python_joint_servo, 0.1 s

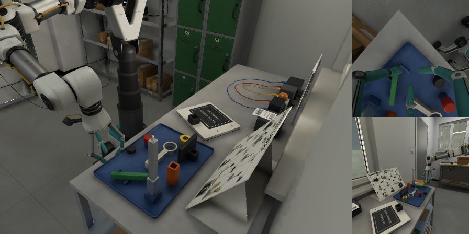R joints 47 76 -60 79 -89 75 71, 468 -489 837, 0 15 -99, -32 94 14, 39, tips 0 -26 200, 23 13 200, -23 13 200. Torso joints 397. Base. Camera 995 -804 1407, -50 65 -56, 77 64 6
arm.servo_j([0.817, 1.328, -1.049, 1.386, -1.549, 1.308, 1.235])
arm.gripper.move(0.039)
arm.move_thumb(0.000, -0.026, 0.200)
arm.move_index(0.023, 0.013, 0.200)
arm.move_middle(-0.023, 0.013, 0.200)
torso.move(0.397)
base.move(0.000, 0.000, 0.000)

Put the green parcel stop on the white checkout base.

arm.servo_j([0.958, 1.259, -1.189, 1.349, -1.589, 1.312, 1.165])
